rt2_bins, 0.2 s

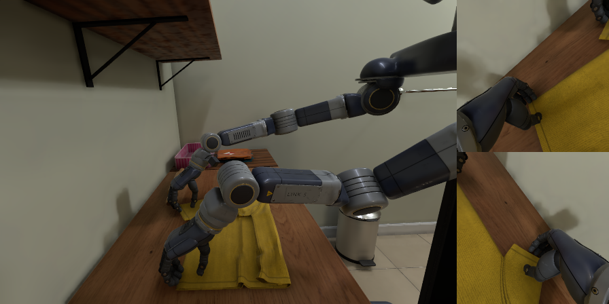R 724 -121 28, 0 0 -100, 89 46 0, 30, tips 15 24 125, 21 69 125, 4 69 125, -12 70 121, -27 72 110. L 646 151 28, 0 0 -100, -100 -1 0, 30, tips 15 -25 124, 21 -69 125, 4 -69 125, -12 -70 122, -28 -72 109. Base. Camera 521 521 394, 7 -96 -27, -100 -6 -5

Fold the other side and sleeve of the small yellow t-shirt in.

0 128 128 123 128 128 128 175 128 128 128 128 128 128 128 128 128 128 128 128 128 128 128 128 127 122 128 128 128 176 128 128 128 128 128 128 128 128 128 128 128 128 128 128 128 128 128 128
